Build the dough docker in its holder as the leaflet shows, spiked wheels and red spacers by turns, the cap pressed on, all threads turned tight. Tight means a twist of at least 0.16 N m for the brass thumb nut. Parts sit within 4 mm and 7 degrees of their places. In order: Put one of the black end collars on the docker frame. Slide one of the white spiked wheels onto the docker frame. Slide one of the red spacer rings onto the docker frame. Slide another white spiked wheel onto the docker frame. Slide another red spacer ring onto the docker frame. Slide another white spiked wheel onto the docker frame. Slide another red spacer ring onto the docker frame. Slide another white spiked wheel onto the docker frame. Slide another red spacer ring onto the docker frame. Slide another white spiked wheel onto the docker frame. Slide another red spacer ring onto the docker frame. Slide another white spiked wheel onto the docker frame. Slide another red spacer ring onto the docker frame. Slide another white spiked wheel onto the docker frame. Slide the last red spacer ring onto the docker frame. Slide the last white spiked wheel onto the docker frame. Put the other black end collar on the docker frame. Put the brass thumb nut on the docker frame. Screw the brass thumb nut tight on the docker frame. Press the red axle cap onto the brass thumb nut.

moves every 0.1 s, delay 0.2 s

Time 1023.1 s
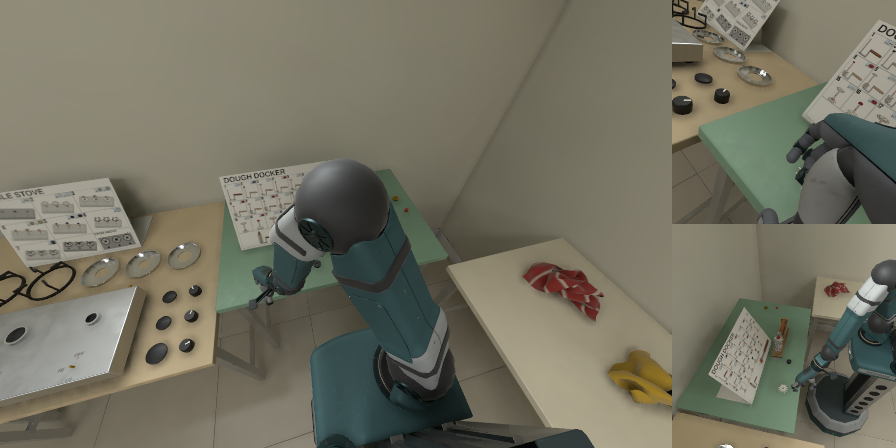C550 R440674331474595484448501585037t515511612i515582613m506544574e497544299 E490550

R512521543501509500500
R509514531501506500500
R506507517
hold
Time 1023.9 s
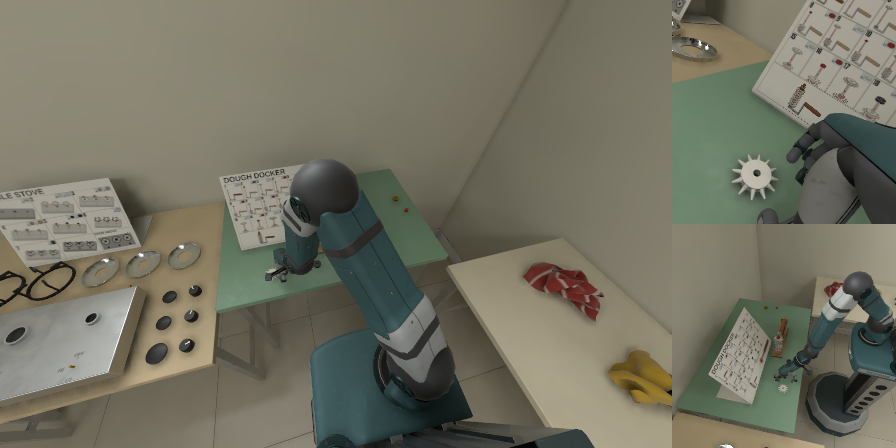C550 R445685353472595488462500593037t515511612i515582613m506544574e494553312 E490550

R484506499500497500500
R482510499500497500500
R485513500500498500500
R490513500
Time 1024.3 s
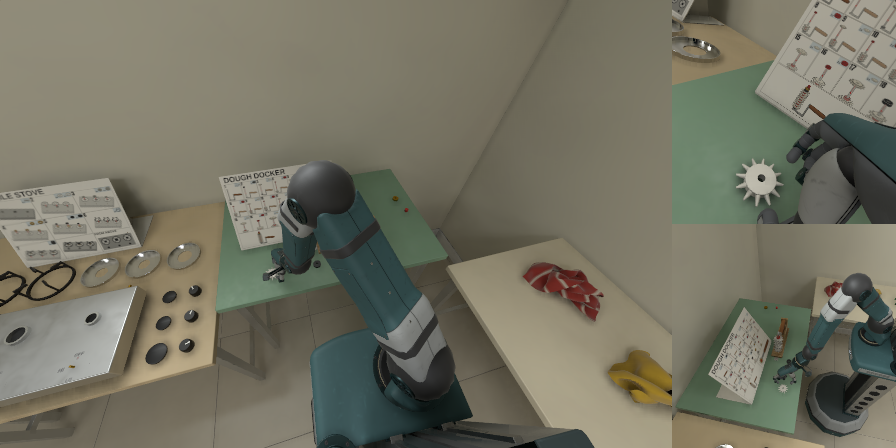C550 R441686353473595488460500592037t515511612i515582613m506544574e492554312 E490550

R495512500500499500500
R499507500
hold
hold
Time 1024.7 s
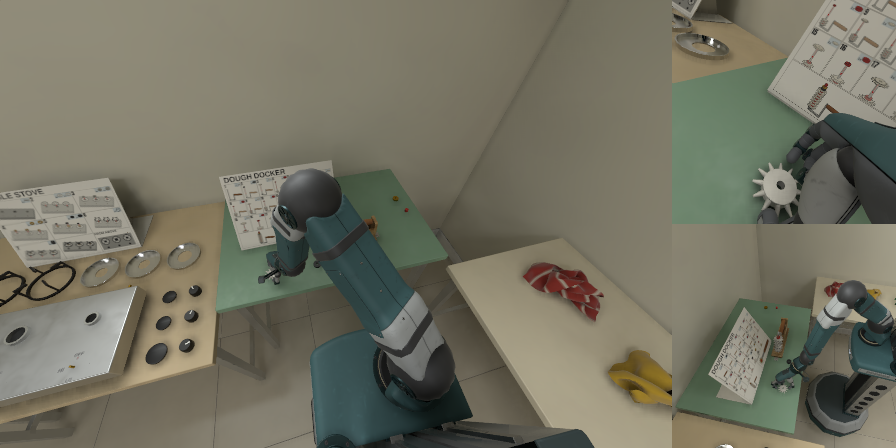C550 R437691353473595487458501591037t515511612i515582613m506544574e488559314 E490550

Rt501505495i501495494
hold
Rt501505496i501496496
Rt500504498i500496499
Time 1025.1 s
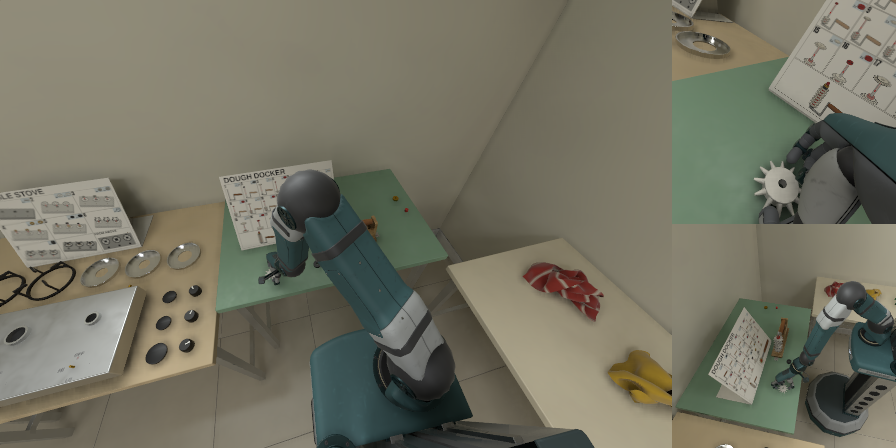C550 R437692353473595487458500591031t516515608i516578608m506544574e488559315 E490550

Rt500505499i500495500
Rt500505500i500495500
Rt501504500i501495500
Ri501495500
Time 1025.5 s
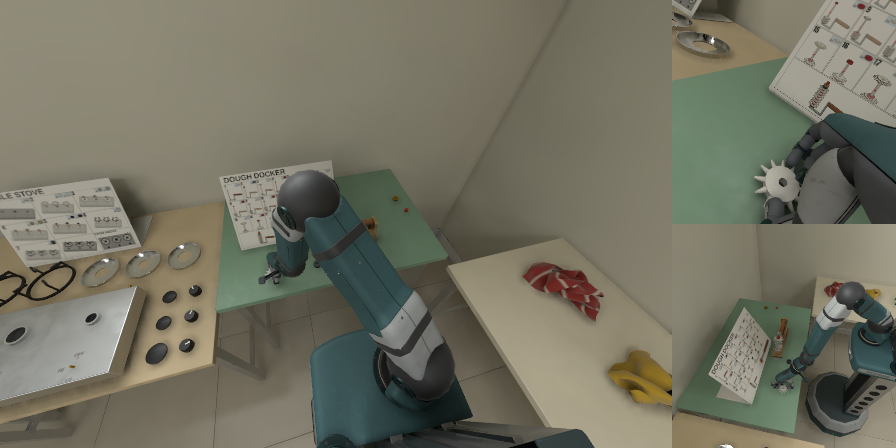C550 R437692353473595487458500591023t516520607i517573608m506544574e488560315 E490550

Ri501495500
Rt500501500i500495500
Rt500499500i500499500
Rt500503499i500498499m500500499
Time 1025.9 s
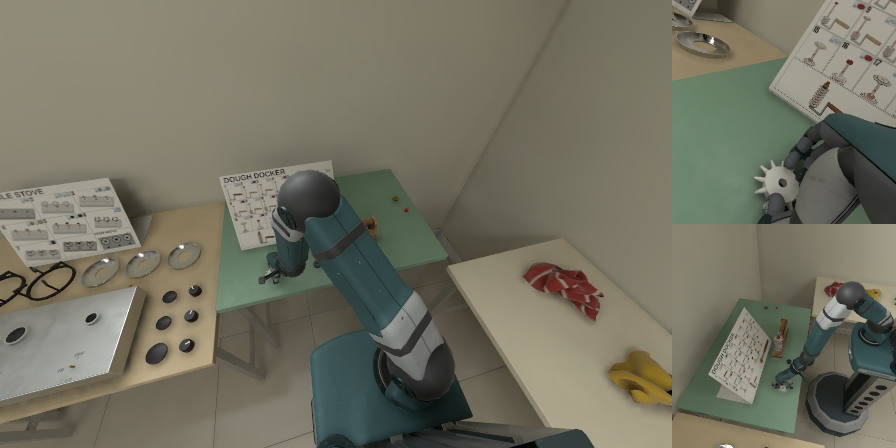C550 R437692353473595487458500591018t517522607i517568608m506544574e488559315 E490550

Rt500504498i501497498m500500497
Rt500506498i501495498
Ri501493498m500500497
Rt500506498m500500497
Rm500500497
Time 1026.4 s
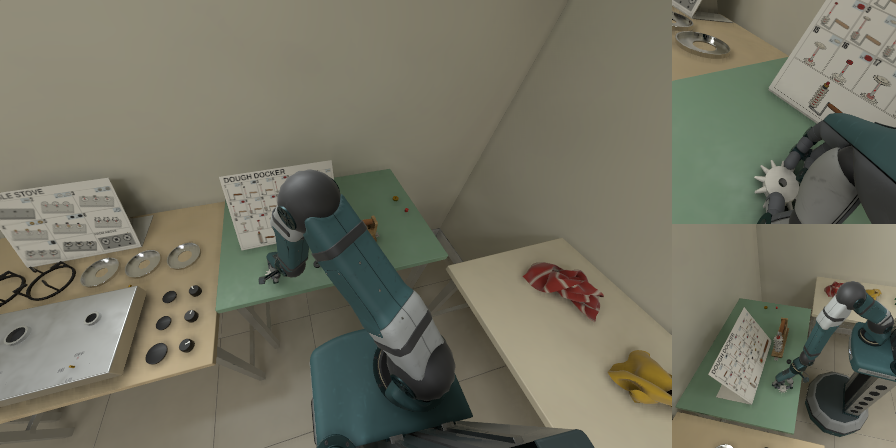C550 R437692353473595487458500591018t517523607i517568608m506544571e488559315 E490550

R500499500t500507497i501491497m500500497
R501489500
R504478500500501501500m500500497
R517466501500503501500
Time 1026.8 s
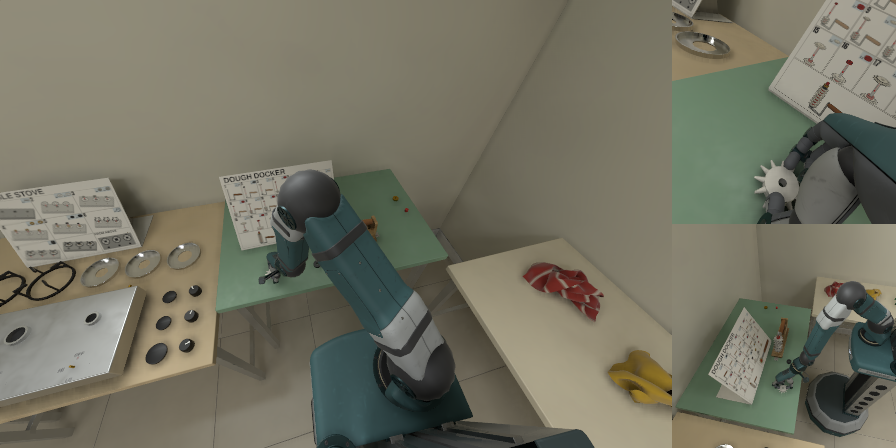C550 R437691353473595487458500591018t517523607i517568608m507544568e489558314 E490550

R532461501500505500500m500500497
R541458503500507500500
R546458505500509500500
R547459508500510500500m500501499
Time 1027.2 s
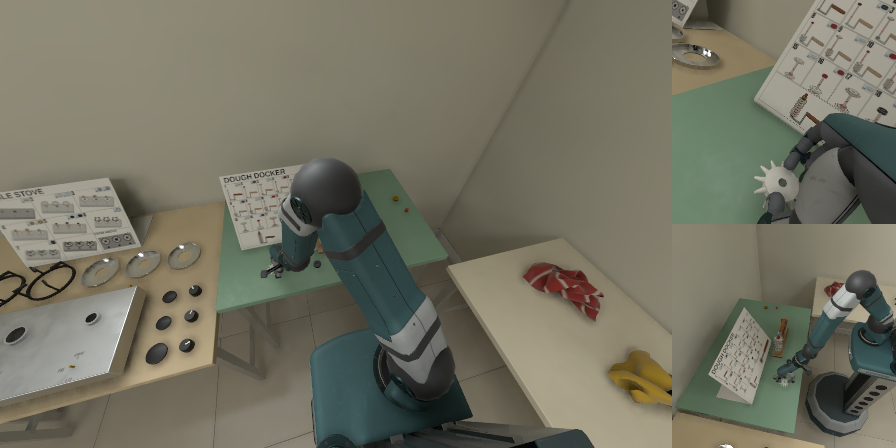C550 R446677353472595489463500593018t517523607i517568608m507544564e501546307 E490550

R548460510500511499500
R549461514500512499500
R550462517500513499500
R549464521500513499500
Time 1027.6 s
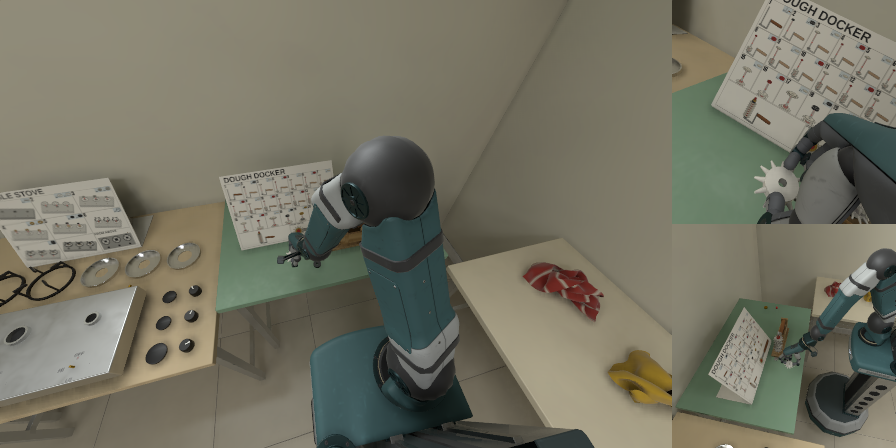C550 R462663356470595493475499597018t517523607i517568608m507545563e514537298 E490550

R549465524500514499500
R548468529500514499500
R545473531500514499500
R536481527500511499500
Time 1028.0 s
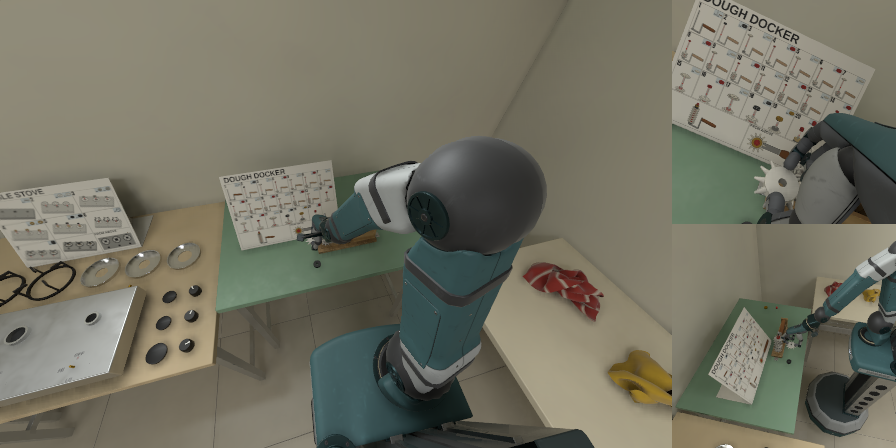C550 R481648363469595498493500600018t517523607i517568608m507545563e527531286 E490550

R526487521500507499500
R515493513500504499500
hold
hold
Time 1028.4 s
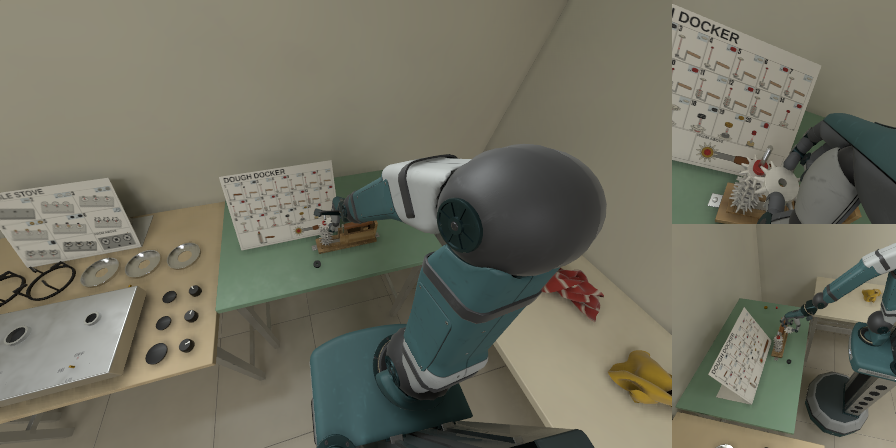C550 R496639374470595503509500600018t517523607i517568608m507545563e532530282 E490550

hold
hold
hold
R493500510500499500500
R485500519500498500500
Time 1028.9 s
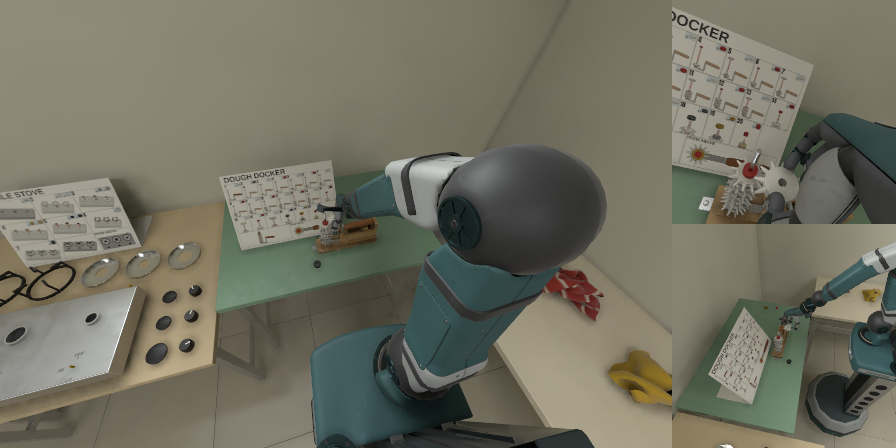C550 R497638375470595503509500600018t517523607i517568608m507545563e532530282 E490550

R479502525500497500500
R479503524500497500500
R487506516
R494509508
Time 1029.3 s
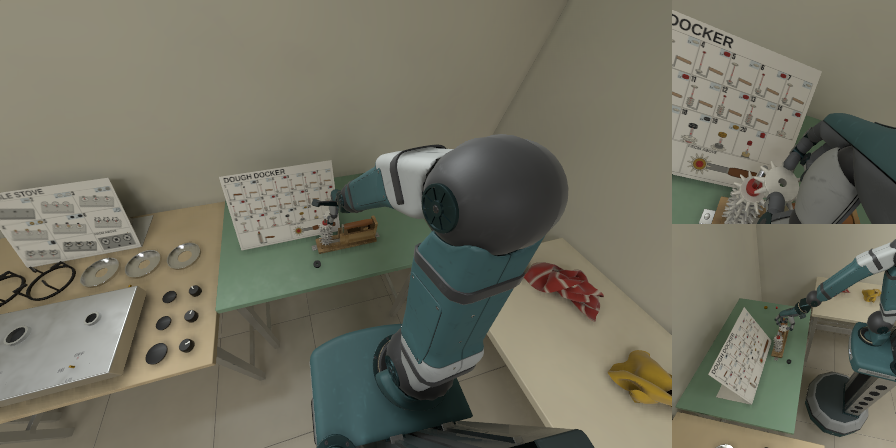C550 R491639382470595502506500600018t517523607i517568608m507545563e528532291 E490550

R498509502
R499508500
R500505499
hold
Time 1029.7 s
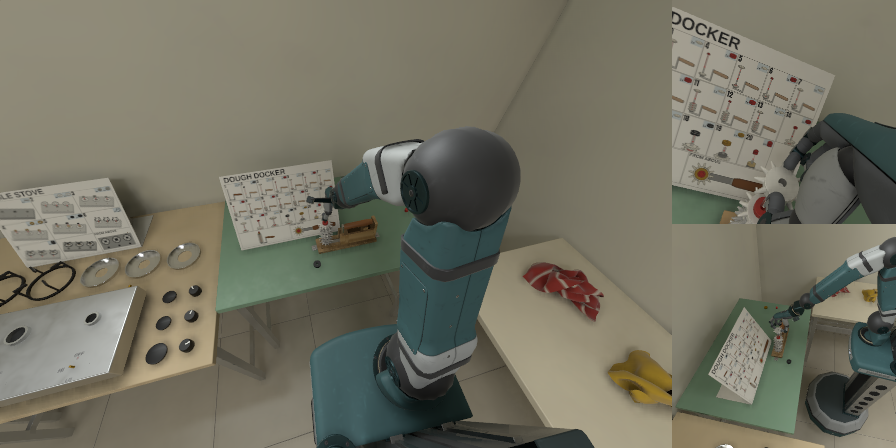C550 R488642386470595501505500600018t517523607i517568608m507545563e527533295 E490550

hold
R500508500
R500516500
R500518500
